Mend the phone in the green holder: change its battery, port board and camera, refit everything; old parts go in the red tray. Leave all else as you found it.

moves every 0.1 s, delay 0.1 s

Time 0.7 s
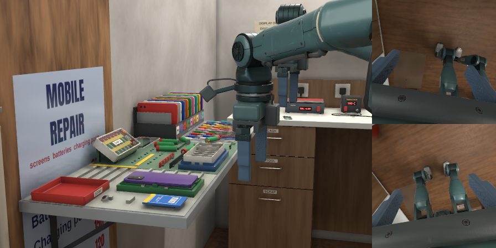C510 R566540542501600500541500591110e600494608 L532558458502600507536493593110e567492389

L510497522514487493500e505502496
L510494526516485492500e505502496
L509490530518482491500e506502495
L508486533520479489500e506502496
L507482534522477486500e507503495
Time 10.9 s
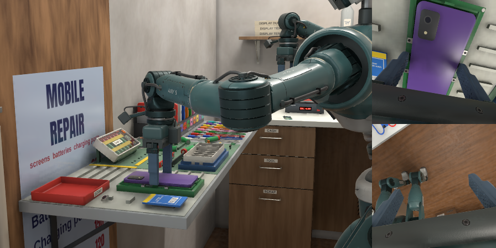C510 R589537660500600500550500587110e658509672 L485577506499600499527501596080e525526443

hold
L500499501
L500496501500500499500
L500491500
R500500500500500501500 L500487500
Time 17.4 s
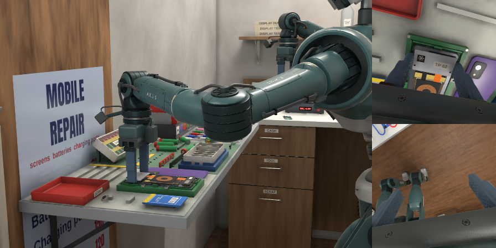C510 R588537660500600500550500587110e658510671 L471577510500600499526501596065e518532453

hold
hold
hold
hold
L495496503
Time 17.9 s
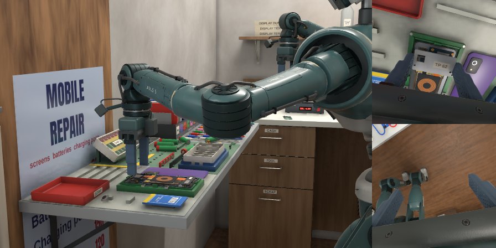C510 R589537660499600500550500587110e658509671 L472573510500600499526501596065e518531453

L488491507
L478491512
L469495517
L464501519
L465507519
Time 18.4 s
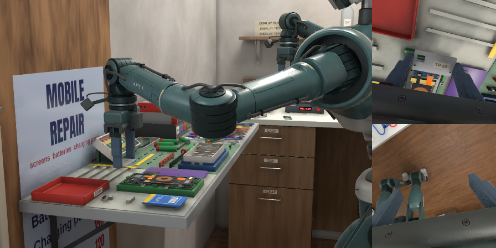C510 R589537660499600500550500587110e658509671 L461570516501600500526500596065e513532462

L473512514
L482517509
L491521504
L497522502
L500516500e501502498
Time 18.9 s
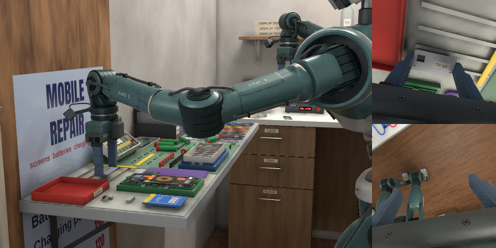C510 R589537660499600500550500587110e658509671 L450578521500600500526500597065e508535475

L500509500
hold
hold
hold
L499501500
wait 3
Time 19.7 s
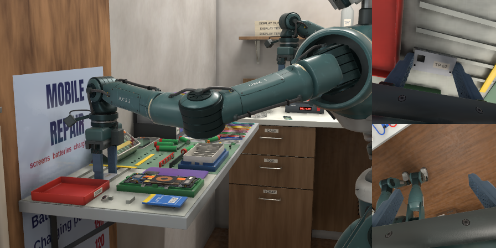C510 R589537660499600500550500587110e658509671 L450581521500600500526500597065e508535475

L500500500
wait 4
L500500500500500500510
L500500500500500500505
hold
hold
L500494500
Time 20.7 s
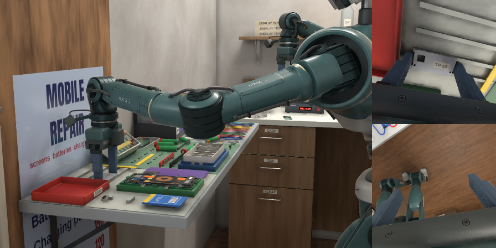C510 R589537660499600500550500587110e658509671 L450581521500600500526500597070e508535475

L500484500
L508477497
L520478492
L533484486500500500503
L543489483
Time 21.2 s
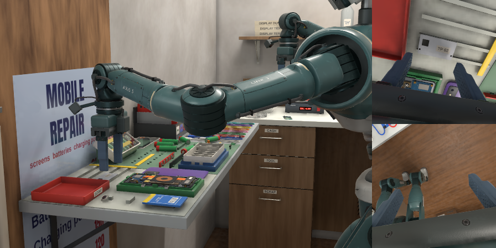C510 R589537660499600500550500587110e658509671 L456572519500600500526500596072e509533471

L549494481
L552497480
L552500480
L552502480
L549504481
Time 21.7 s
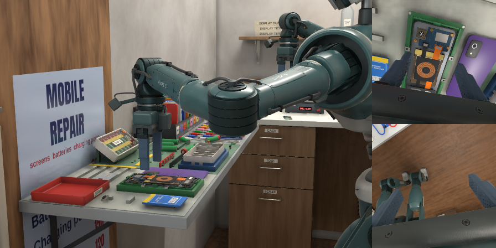C510 R589537660500600500550500587110e658509671 L482570509499600499526501596073e520529449

L545506483
L537508487
L525509491
L513508495
hold
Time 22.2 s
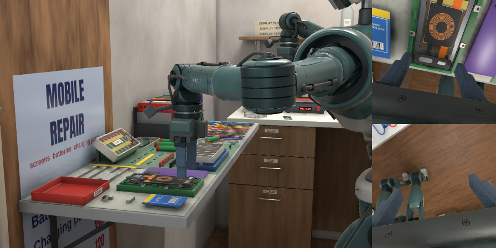C510 R589537660499600500550500587110e658509671 L501574502500600499526501596073e533518436

hold
hold
L500505500
L500508500
L499508500
L499506500
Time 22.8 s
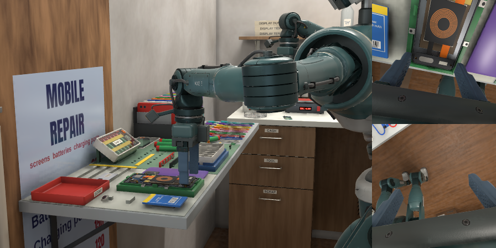C510 R589537660499600500550500587110e658509671 L502576502500600499526501596073e534517435

hold
hold
hold
L500500500500500500481
hold
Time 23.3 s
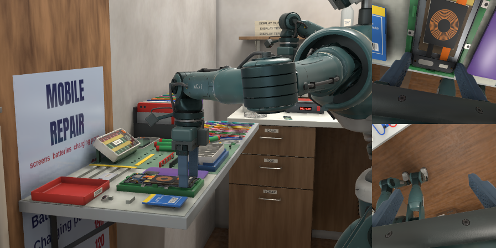C510 R589537660499600500550500587110e658509671 L502578502500600499526501596073e534517435

hold
hold
L500498500
L500494500
L500491500
L500487500
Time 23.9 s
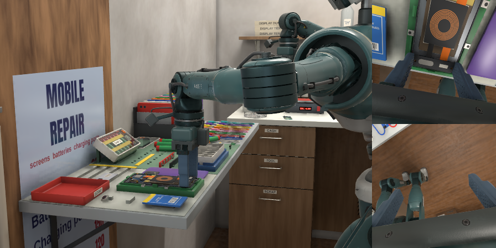C510 R589537660500600500550500587110e658510671 L502577502500600499526501596065e534517435

L500491500
hold
hold
hold
L495495497
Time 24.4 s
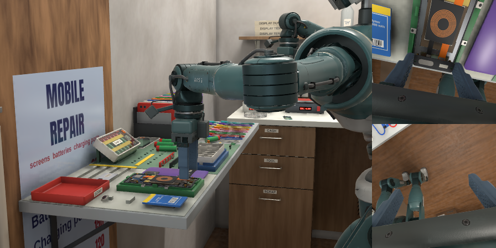C510 R589537660499600500550500587110e658509671 L502574502500600499526501596065e534517435

L489490492
L480490484
L472492477
L468496474
L466501473
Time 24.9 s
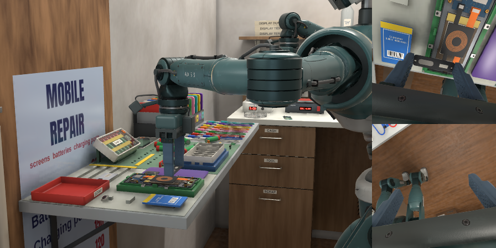C510 R589537660499600500550500587110e658509671 L492569494500600500526500596065e535515434

L466506473
L468510475
L476514481
L485517488
L493517494
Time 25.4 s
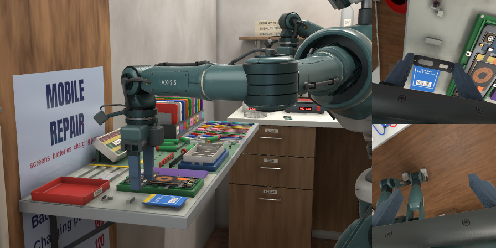C510 R589537660499600500550500587110e658509671 L476574482501600500526500596065e534516435

L498516498
L500515500
L500514500
L500510500
L500506500
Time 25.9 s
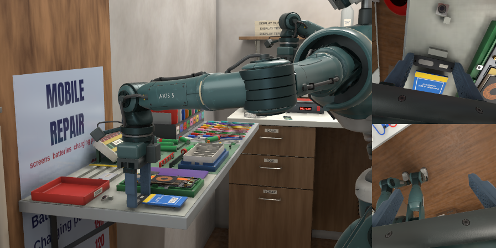C510 R589537660499600500550500587110e658509671 L475582481500600500526500596065e534518435

hold
L500503500
hold
hold
L500500500
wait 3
L500501500500500500510
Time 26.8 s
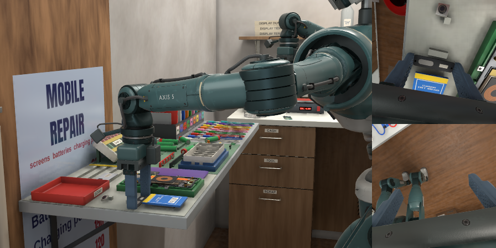C510 R589537660499600500550500587110e658510671 L475583481500600500526500596065e533518435

L500501500500500500505
hold
hold
L500498500
L500493500
L500487500
